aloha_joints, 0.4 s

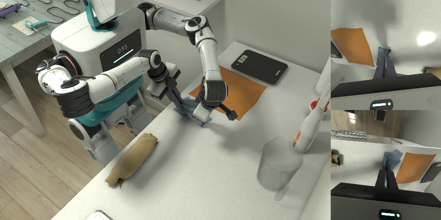R joints 115 20 -100 120 -87 60 -78, 369 55 990, 22 34 -92, -3 94 34, 7. L joints 104 -5 -107 47 -65 113 -126, 479 59 990, -31 32 -90, 3 -94 -34, 8. Torso joints 338. Base. Camera 864 -595 1837, -44 51 -74, 77 64 -3
[1.821, -0.094, -1.875, 0.816, -1.137, 1.968, -2.191, 0.06, 2.006, 0.343, -1.748, 2.089, -1.520, 1.047, -1.356, 0.06, 0.338, 0.000, 0.000, 0.000]

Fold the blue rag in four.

[1.767, -0.161, -1.875, 0.749, -1.148, 1.926, -2.188, 0.05, 1.996, 0.405, -1.821, 2.156, -1.576, 1.012, -1.356, 0.05, 0.338, 0.000, 0.000, 0.000]
